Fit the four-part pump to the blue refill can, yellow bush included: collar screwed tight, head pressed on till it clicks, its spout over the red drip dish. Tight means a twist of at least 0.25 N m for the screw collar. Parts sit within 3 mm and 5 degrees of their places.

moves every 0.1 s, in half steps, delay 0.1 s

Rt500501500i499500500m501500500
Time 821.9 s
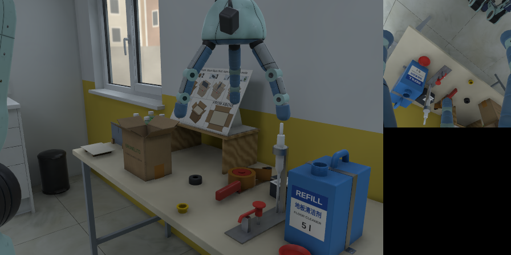C513 R515518368500600500425500566142t500418647i571541647m429541647e428460371

R499504506t500512500i490494500m510494500
R497510517
R493522537t500510499i491495499m509495499
R490536559t500507499i491495499m509495499
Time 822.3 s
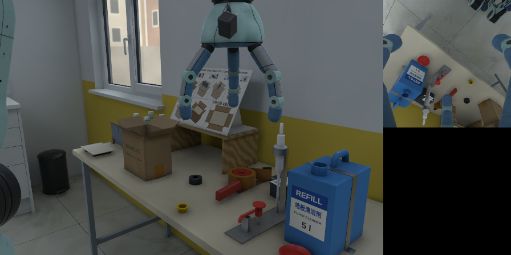C513 R515519371500600500425500566125t500429647i561535647m439535647e428460371

R486548577t500506500i490495500m510495500
R484552585t500505500i490494500m510494500
R482556589t500506500i489494500m511494500
R480558588t500507500i490494500m510494500
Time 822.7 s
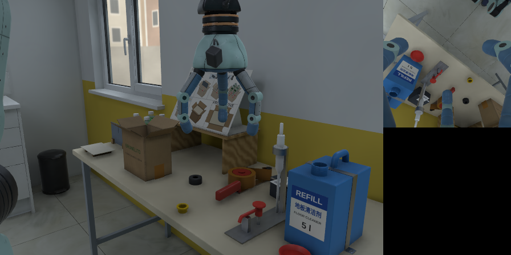C513 R512530388500600499425500566102t500437647i550529647m450529647e426460372

R481560586t500508500i490494500m510494500
R481560586t500509500i491494500m509494500
R481560586t500509500i496497500m504497500
R481562586t500509500i496498500m504498500
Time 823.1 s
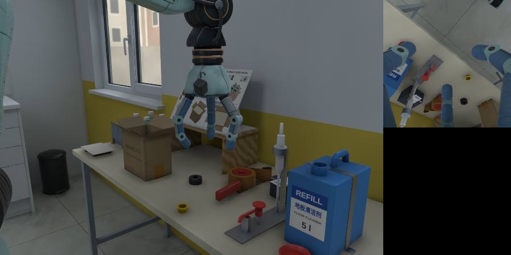C513 R508543407500600499425500566077t500448646i538522647m462522647e429461373

R481560586t500503500i499500500m501500500
R480562585t500507499i488493497m512493497
R480564585t500505500i499499500m501499500
R481564583t500505500
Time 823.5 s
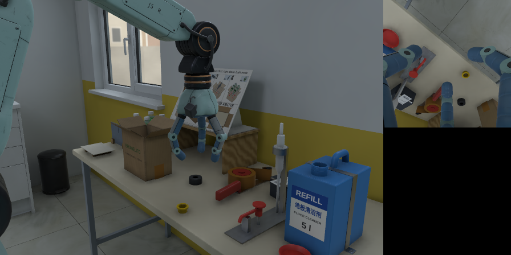C513 R503557426500600499425500566061t500456646i531518645m469518645e435463379

R481564583
R481564583
R479564582
R479566582
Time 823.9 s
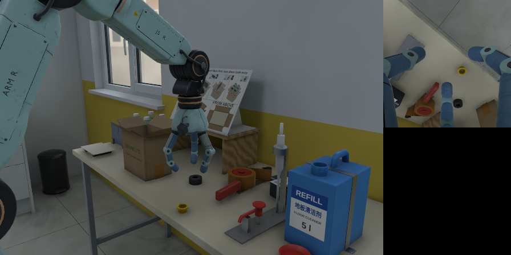C513 R498573446500600499425500566065t500459646i535520647m465520647e444469392

R479568582
R482566581
R479568582
R478568580
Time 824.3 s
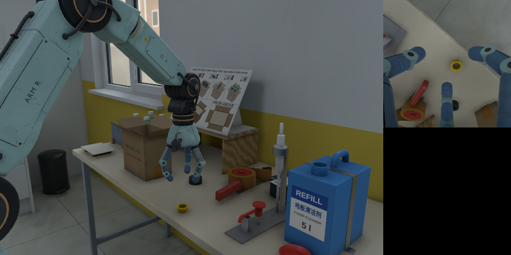C513 R494586462500600499425500566065t500459646i535520647m465520647e448476402

R479568578
R478570580
R481568574
R483564562
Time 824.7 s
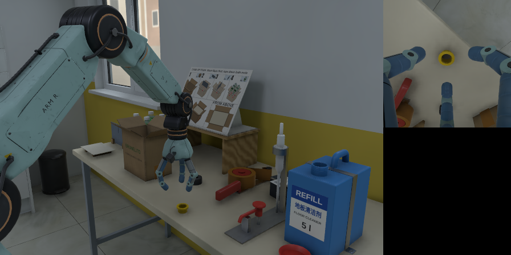C513 R489601479500600499425500566065t500459646i535520647m465520647e451488416

R489554540
R496540516
R501522503
hold
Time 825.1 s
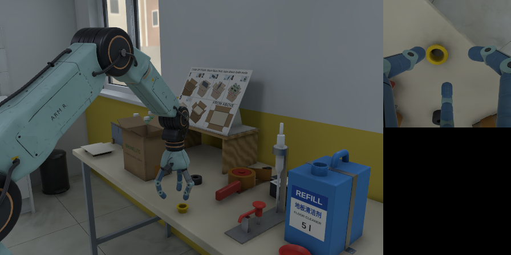C513 R487611487500600499425500566065t500459646i535520647m465520647e453497424

R500502500
hold
hold
R504504500
R513508501
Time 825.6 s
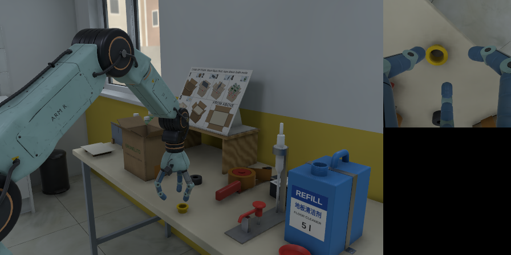C513 R487612487500600500425500566065t500459646i535520647m465520647e453498425

R520516502
R522526506i499500500m501500500
R516532504t500504500i496498500m504498500
R508534502
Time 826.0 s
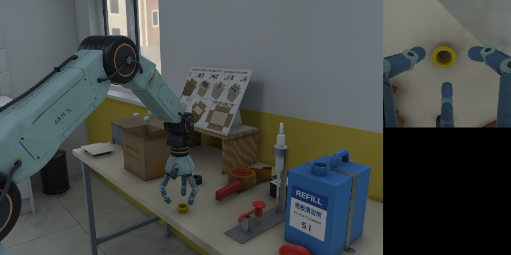C513 R491616487500600500425500566064t500459646i535520647m465520647e455501426

R503530499t500504500i496498500m504498500
R502524501t500500501i499500500m501500500
R500516500t500508498i490494497m510494497
R500508500t500506500i495497500m505497500
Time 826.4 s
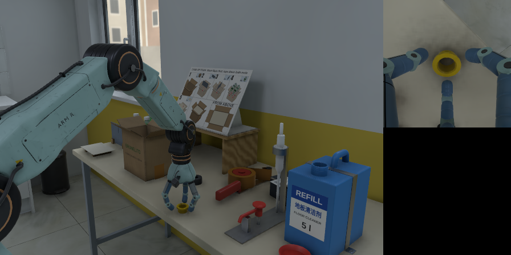C513 R492622488500600500425500566056t500463647i531518647m469518647e457506428

R500502500t500512500i492495500m508495500
Rt500509498i489494497m511494497
Rt500503500i497498500m503498500
R500500500t500504498i495497498m505497498
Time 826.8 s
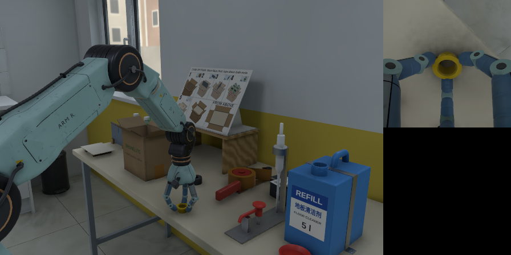C513 R492623488500600500425500566036t500474646i522513646m478513646e457506428

Rt500514495i484491493m516491493
R500492500t500522490i474485485m526485485
R500480500t500523489i473484483m528484483
R506462485t500521490i474485484m526485484
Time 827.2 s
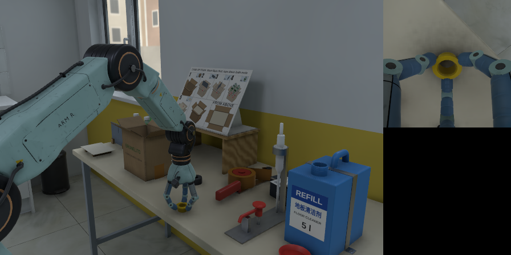C513 R492621488500600500425500566033t500476645i521512645m479512645e457506428

R516446463t500520491i475486486m525486486
R525434443t500519491i476486486m524486486
R529430432t500519492i477486487m524487487
R532430426m523487487
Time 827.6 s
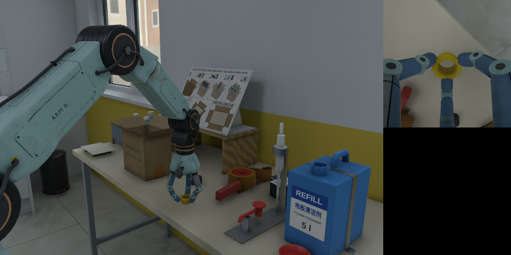C513 R496609478500600500425500566033t500475645i521512645m479512645e457496421

R533428425t500518492
R534430423i478487488
R534432423
R533434425m522488488
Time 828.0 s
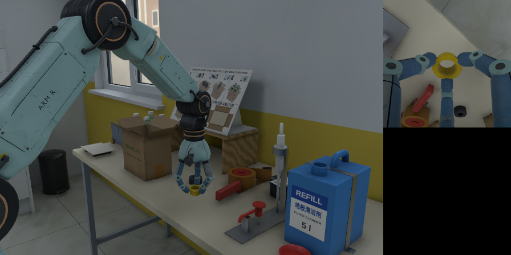C513 R503594462500600501425499566033t500475646i521512645m479512645e455484408

R534432423t500517492
R535434421
R535436421
R535436421
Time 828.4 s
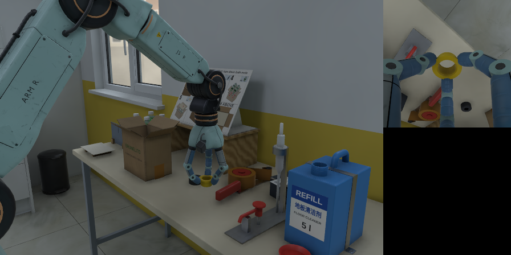C513 R510579445500600501425499566033t500475645i521512645m479512645e452475396

R535438421
R536440419
R537440418498500499500
R537444418
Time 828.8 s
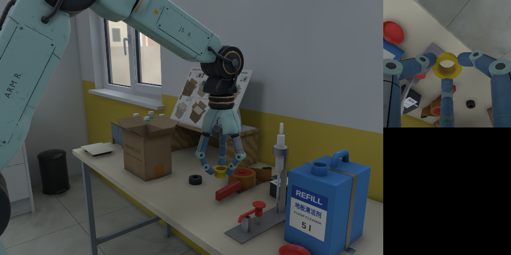C513 R518565427500600501425499566033t500475645i521512645m479512645e449470387

R538446416
R537454418
R535458421
R529470436
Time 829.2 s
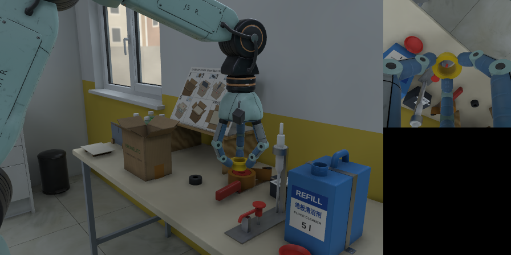C513 R526554409500600501425500566033t500475645i521512645m479512645e447467380

R519482458
R509492480
R504498493
hold
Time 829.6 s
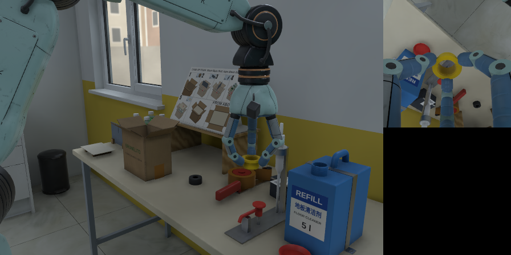C513 R530551401500600500425500566033t500475645i521512645m479512645e448467378

hold
hold
B504499500
B513497500
B526495500
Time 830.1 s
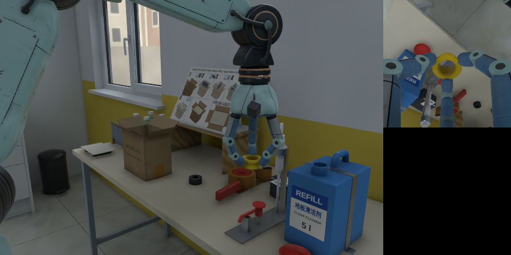C513 R531550401500600500425500566033t500475645i521512645m479512645e449467378

B538493500
B548490501
B555489501
B559488501
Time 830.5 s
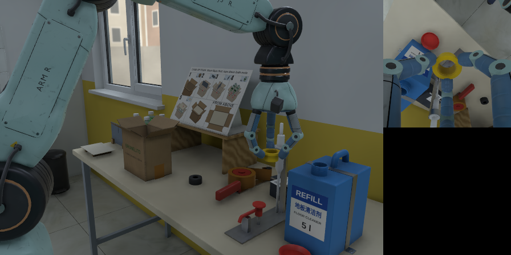C513 R545551412500600500425500566033t500475645i521512645m479512645e461467388

B562487500
B561488500
B556489501
B548490501
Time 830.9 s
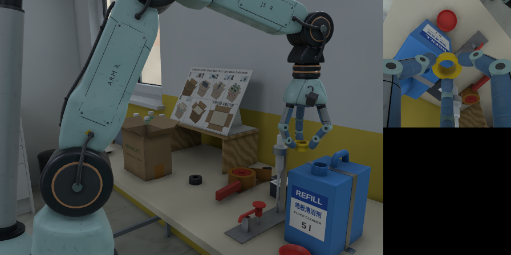C513 R570551431500600500424500566033t500475645i521512645m479512645e487467408

B539492500
B528494500
B515497500
hold
